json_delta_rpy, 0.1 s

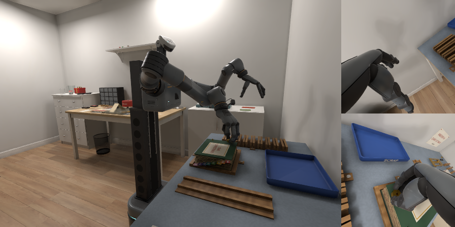R 537 -240 72, 0 1 -100, 66 -75 -1, 17, tips 17 29 124, 25 62 124, 6 64 124, -13 42 57. L 599 155 233, 0 0 -100, -100 0 0, 96, tips 17 13 122, 29 -106 123, 6 -107 125, -18 -107 121. Base. Camera 655 -1052 348, -46 87 -19, 89 46 -3

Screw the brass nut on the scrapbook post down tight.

{"right": {"position": {"x": 0.6, "y": -0.5, "z": -0.2}, "rotation": {"roll": -0.2, "pitch": 0.0, "yaw": -11.7}, "grip": 0.02}}
